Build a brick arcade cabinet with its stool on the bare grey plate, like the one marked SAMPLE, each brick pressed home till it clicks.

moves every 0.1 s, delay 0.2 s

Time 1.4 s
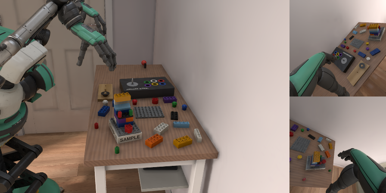C525 R465563444500600500598500481096t515488623i521606624m504606625r487607622l472604602e404558384 L441557546499600500402499519096t515512623i521394624m504394625r487393622l472396602e365568579

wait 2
Li501500500r500511501l500502501
Li502500500m501500500r500542494l502524507
Li502500500m502500500r502563467l506554496
Lr503549448l507560468
Ll505536455
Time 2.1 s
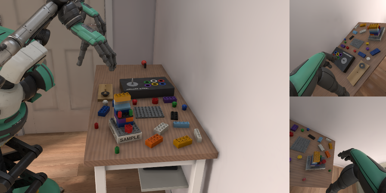C525 R465563444500600500598500480096t515488623i521606624m504606625r487607622l472604602e404558384 L441557546499600500402499519096t515512623i523395624m505394625r487425619l473413608e365568579

Ll501509466
Ll500499485
Li500502501r500499495l500499494
L502503498t500494501i500509501m500506500
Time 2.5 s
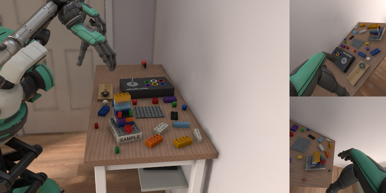C525 R465563444500600500598500480096t515488623i521606624m504606625r487607622l472604602e404558384 L441557546499600500402499519096t515512623i523394624m506394625r490461571l479462563e365568579

L505508495t500489501i500514501m500512500
L509517490500504500500t500488501i501512500m500512500
L513525486500511500500t500488500i501510500m500512500
L517529483500516500500t500488500i500511500m500512500
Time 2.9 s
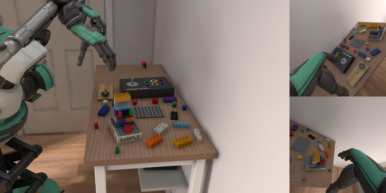C525 R465563444500600500598500481096t515488623i521606624m504606625r487607622l472604602e404558384 L443560545499600500402499520084t515504624i523407626m506403625r490460566l479461560e366569579

L518531482500518500500t500487500i500511500m500512500
L517531482500518500500t500498500i500499500m500504500
R499499500 L517531482499518499500t501487499i500505499m500506499r500500499l500500499
L517531482499519499500t500499500i500504500m500503500r499500500l501500500
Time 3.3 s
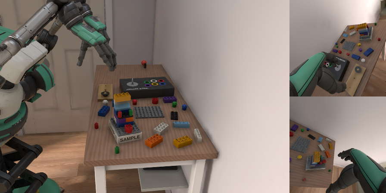C525 R465563444500600500598500481096t515488623i521606624m504606625r487607622l472604602e404558384 L450573537499600501409499542055t515489624i524420626m506418625r490460566l479461559e373576584

L517531482500519500500t500496500m501504500r500500501e520513504
L517531482500518500500t500489498i499506499m500506499r500500499l500500499e518510502
L517530482500518500500t502474495i499512498m500512497r500500497l500500498e518509501
L518531482499519500500t500502500i500499500m500500501r500499500l500500501e518506500
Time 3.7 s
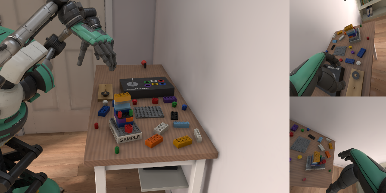C525 R465563444500600500598500481096t515488623i521606624m504606625r487607622l472604602e404558384 L457586530500600501424499566046t515484624i524423626m506422625r490460566l479461559e382583587

L518531482499519499500r500500501e516501498
L517530482500518499500
L517531482500518499500m500498500
L518531482499518500500
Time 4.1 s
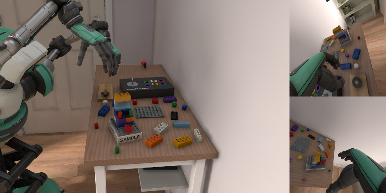C525 R465563444500600500598500481096t515488623i521606624m504606625r487607622l472604602e404557384 L465600522500600500446500584041t516480624i524424625m506424626r490460566l479461560e390585586

L518530482499518500500
L517529482500518499500
L517529483500518499500
L514524486499513499500
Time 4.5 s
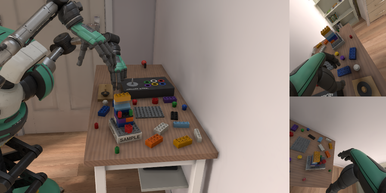C525 R465563444500600500598500480096t515488623i521606624m504606625r487607622l472604602e404558384 L472613514499600500470500595045t515483624i524423625m506423625r490460566l479461560e398580583

L509516490499507500500
L504507495500503500500
L501502499
L500500500
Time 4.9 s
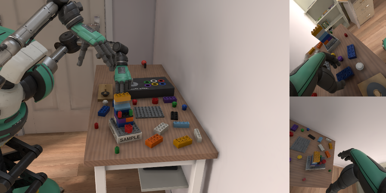C525 R465563444500600500598500480096t515488623i521606624m504606625r487607622l472604602e404558384 L477622509499600500487500599045t515483624i524423625m506423625r490460566l479461560e406576578

hold
hold
L499502500
L498505500499500499500
L498510500
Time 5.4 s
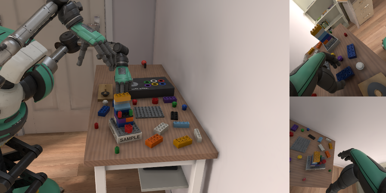C525 R465563444500600500598500481096t515488623i521606624m504606625r487607622l472604602e404558384 L477623509500600500487500599045t515483624i524423625m506423625r490460566l479461560e407576577

L499513501500499500500t500499500m500501500
L499513501t500495500i500505500m500505500
L500509500
L500505500i500505500m500505500
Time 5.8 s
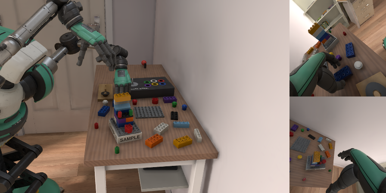C525 R465563444500600500598500480096t515488623i521606624m504606625r487607622l472604602e404558384 L477627509500600500486500599045t515483624i524423625m506423625r490460566l479461560e407578578

Lt500497500i500505500m500505500
L499500500t500497500i500505500m500505500
Li500505500m500505500
Lt499500500i500505500m500505500
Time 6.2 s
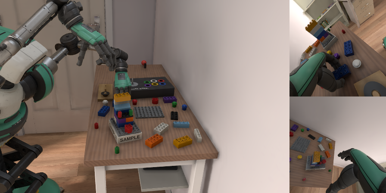C525 R465563444500600500598500480096t515488623i521606624m504606625r487607622l472604602e404558384 L477630509500600500486500599033t515478624i524430625m506430625r490460566l479461560e407579579

Lt500496499i500502499m500502499l500500499
Lt501484496i499505498m500506497r500500498l500500498
Lt502474493i499509497m500510496r500500497l501500497
Lt502474492i498512497m499511495r500500497
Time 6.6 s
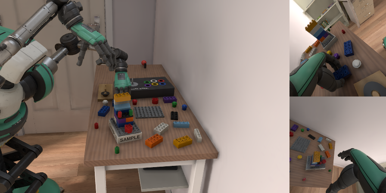C525 R465563444500600500598500480096t515488623i521606624m504606625r487607622l472604602e404558384 L477630509500600500486500599029t515478624i524434625m506434626r490460566l479461560e407579579

Lt502474492i498513496m499513495r500500497l501499497
Lr500500497
L499495500r500500497l500500498
L499487501r500500497l500500498
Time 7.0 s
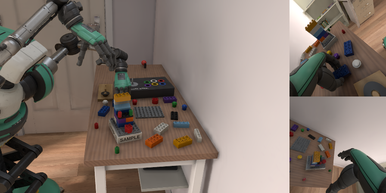C525 R465563444500600500598500481096t515488623i521606624m504606625r487607622l472604602e404558384 L477630509500600500486500599026t515475624i523434625m506434625r490460562l479461556e407579579

L497479506500496500500
L493475511500490500500r500499498l500499498e483500507
L490476517500485500500
L489480520500482500500
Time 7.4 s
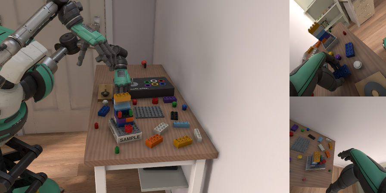C525 R465563444500600500598500481096t515488623i521606624m504606625r487607622l472604602e404558384 L476625510500600500484500599026t515475624i523434625m506434625r490460559l479460554e405579579

L488485521500481500500r500499499l500499499
L487489521500481500500
L489493519500483501500e487531512
L491495516501485501500r499499499l500499499e484510506
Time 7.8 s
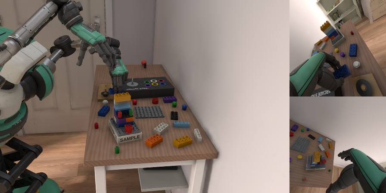C525 R465563444500600500598500481096t515488623i521606624m504606625r487607622l472604602e404558384 L472616518501600499460501592026t515475624i523434625m506434625r490459557l478459552e396585585

L491496515501486500500
L489496517501485500500
L488496520500483500500
L488497521500482500500
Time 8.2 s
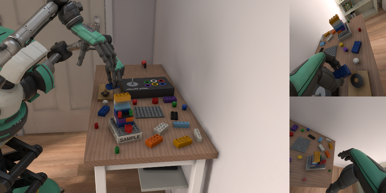C525 R465563444500600500598500480096t515488623i521606624m504606625r487607622l472604602e404558384 L468614525501600500440501580026t515475624i523434625m506434625r490458556l478458551e388592589

L488497521500481500500
L488497521500481501500
L488496521500481501500
L488496521500481500500
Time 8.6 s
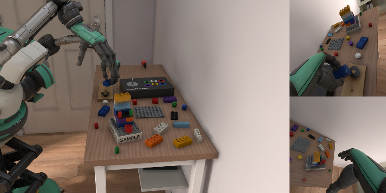C525 R465563444500600500598500481096t515488623i521606624m504606625r487607622l472604602e404558384 L463613533501600500421501561026t515475624i523434625m506434625r490458556l478458551e371583587

L487497521501480500500
L487497521501480500500
L488496521500481500500e477497490
L488496521500481500500e482507497
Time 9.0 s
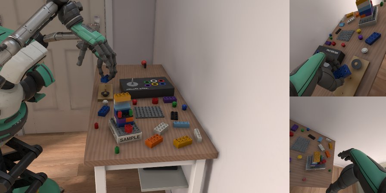C525 R465563444500600500598500481096t515488623i521606624m504606625r487607622l472604602e404558384 L458612543500600500406500535026t515475624i523434625m506434625r490458556l478458551e358577582

L488497522500481500500e486512500
L489498519500485501500e489511501
L491498515500490501500e493509500
L495498509501495500500e496506500
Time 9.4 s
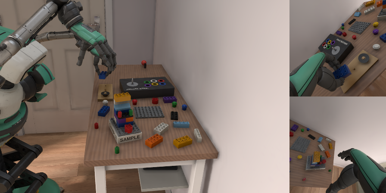C525 R465563444500600500598500481096t515488623i521606624m504606625r487607622l472604602e404558384 L453610552501600500400501507026t515475624i523434625m506434625r490458556l478458551e349579579

L498499504501498500500
hold
hold
hold
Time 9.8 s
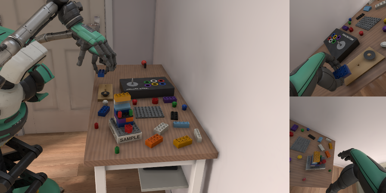C525 R465563444500600500598500480096t515488623i521606624m504606625r487607622l472604602e404558384 L450610556500600500400500497026t515475624i523434625m506434625r490458556l478458551e347582579

B501498495
B505494483
B510487466
B515481451
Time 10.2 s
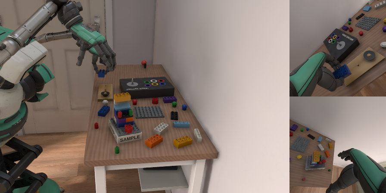C525 R465563443500600500598500479096t515488623i521606624m504606625r487607622l472604602e404558384 L451610555500600500400500498026t515475624i523434625m506434625r490458556l478458551e347582579

B518477440
B519475433
B519474432
B518475436
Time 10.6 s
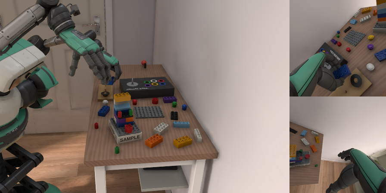C525 R464563412500600500594500465096t515488623i521606624m504606625r487607622l472604602e396558367 L468610526500600500401500514026t515475624i523434625m506434625r490458556l478458551e366582568

B516479444
B512484456
B508490472
L499500503
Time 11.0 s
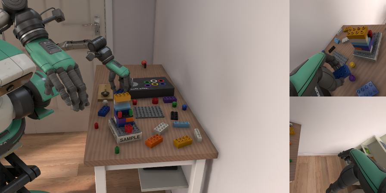C525 R456563378500600501586500448096t515488623i521606624m504606625r487607622l472604602e380558345 L480610489500600501405500531026t515475624i523434625m506434625r490458556l478458551e389582548

hold
hold
hold
hold
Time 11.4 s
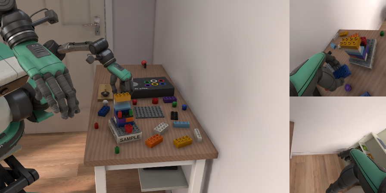C525 R454563373500600500584500446096t515488623i521606624m504606625r487607622l472604602e375558340 L482610483500600500406500534026t515475624i523434625m506434625r490458556l478458551e394582542

hold
hold
L501500501
L505502502e505503501
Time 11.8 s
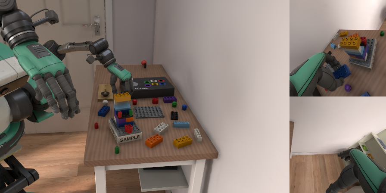C525 R454563373500600500584500446096t515488623i521606624m504606625r487607622l472604602e375558340 L482610482500600500406500534026t515475624i523434625m506434625r490458556l478458551e394582542

L510505503500499500500e511506503
L519509506500494500500e517506503
L526512509500489500500
L530515510500486500500
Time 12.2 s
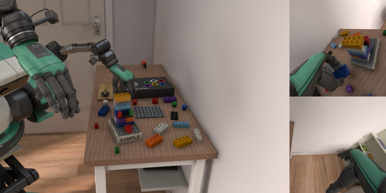C525 R454563373500600500584500446096t515488623i521606624m504606625r487607622l472604602e375558340 L485611484500600500406500533026t515475624i523434625m506434625r490458556l478458551e396583543

L531514509500484500500
L530514510500483500500
L530514510500482499500
L529513509500483499500
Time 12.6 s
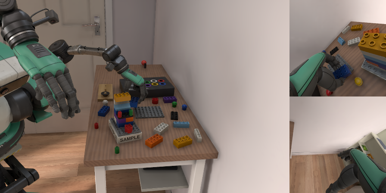C525 R454563373500600500584500446096t515488623i521606624m504606625r487607622l472604602e375558340 L498618488499600500401499512026t515475624i523434625m506434625r490458556l478458551e405581542

L527512508500485499500
L520509506500490500500
L512506504
L506502503501499499500
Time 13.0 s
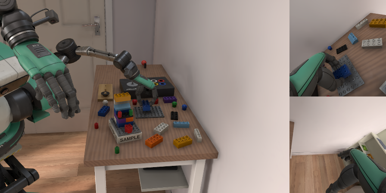C525 R454563373500600500584500446096t515488623i521606624m504606625r487607622l472604602e375558340 L510623491500600499401500489026t515475624i523434625m506434625r490458556l478458551e415578539

hold
hold
hold
hold
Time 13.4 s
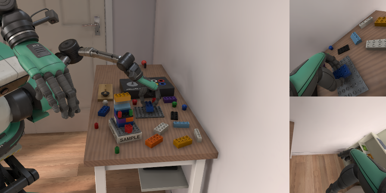C525 R454563373500600500584500446096t515488623i521606624m504606625r487607622l472604602e375558340 L512624492500600500401500487026t515475624i523434625m506434625r490458556l478458551e418579539

hold
L499498499t501474492i499512497m500512496r500499499
hold
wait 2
L499503500500499500500
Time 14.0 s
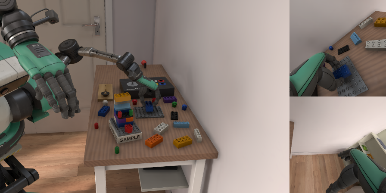C525 R454563373500600500584500446096t515488623i521606624m504606625r487607622l472604602e375558340 L512624492500600500401500487026t515475624i524434625m507433626r490457556l478458551e417579539

L499506499500498499500
L500506499
L500504499
L500503500
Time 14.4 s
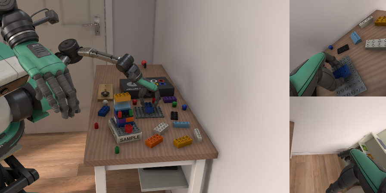C525 R454563373500600500584500446096t515488623i521606624m504606625r487607622l472604602e375558340 L512626492501600500401501485026t514475624i524434625m507433626r490457555l478458551e417578539

L500504500
L500505500
L499507500
L499510500t503475492m499514495
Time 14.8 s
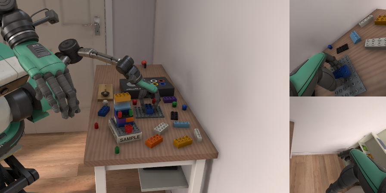C525 R454563373500600500584500446096t515488623i521606624m504606625r487607622l472604602e375558340 L512627492501600500401501485026t514475624i524434625m507433626r490457555l478458551e417579539

L500513500
hold
hold
L500512500
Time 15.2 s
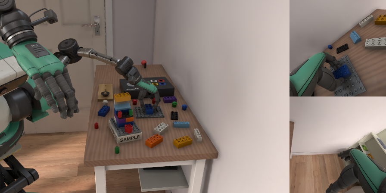C525 R453563373500600500584500446096t515488623i521606624m504606625r487607622l472604602e375558340 L512628492503600500401503485025t514474624i524434625m507434625r490457555l478458551e417578539

hold
Lt504470489i498515495m499516493
L500513500t505461483i497521493m498520491
L500514500t505460482i497521492m498521490
L500515501t506459481
L500514501
hold
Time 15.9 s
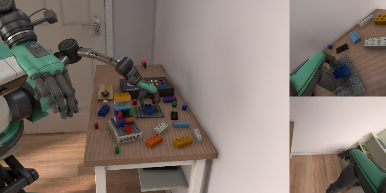C525 R453563373500600500584500446096t515488623i521606624m504606625r487607622l472604602e375558340 L512628492502600500401502486025t514474624i523434625m505434625r490457555l478458551e418579539

hold
L499509501t505468488i499516495m501516494
L499504501t501489497i500506498m501506498
L500501501t500501500i499500500m499500500
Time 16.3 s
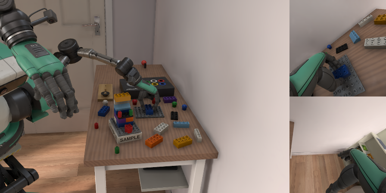C525 R453563373500600500584500446096t515488623i521606624m504606625r487607622l472604602e375558340 L512629491503600500401503486025t514474623i523434625m504434625r490457555l478458551e417579539

L499499501t500501500i499499500m499499500
L499498501t500501500i500498500m499499500
L499497500t500501500i500498500m500498500
L500494498t500505500i500495500m500495500r500501501l500501501
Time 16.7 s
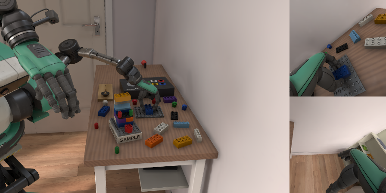C525 R454563373500600500584500446096t515488623i521606624m504606625r487607622l472604602e375558340 L512628492501600500401501485030t514477624i522432625m504432625r490457555l478458551e417579539

L501490495500499500500t501504500m501495500r500501502
L503488488500495500500t501508500i501491500m501491500r500502506l501503503
L506489481500490501500t501511500i501487500m501487500r500501504l501502506
L508493476500486501500t501514501i501484500m501484500l500500504
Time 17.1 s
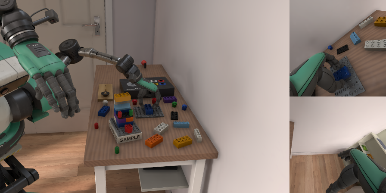C525 R454563373500600500584500446096t515488623i521606624m504606625r487607622l472604602e375558340 L512625490501600500401501484039t514481624i523427625m505427625r490458557l478459552e418579539

L509497473500484500500t500513501i500486500m501486500r500500502l500500502
L508499474500482500500l500500502
L508500475500482500500t500504500r500500502
L508499475500482500500r500500502
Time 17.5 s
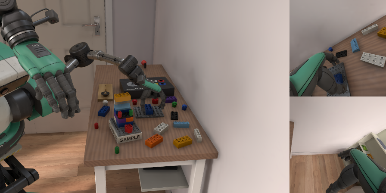C525 R454563373500600500584500446096t515488623i521606624m504606625r487607622l472604602e375558340 L516622480500600501407501463073t515497625i524409625m506408625r490459562l478460556e431581534

L508499473499482500500r500500502l501500501
L508500471499483500500r500500502l501500501
L508501471499483500500r500500502
L508500472499482500500l500501501
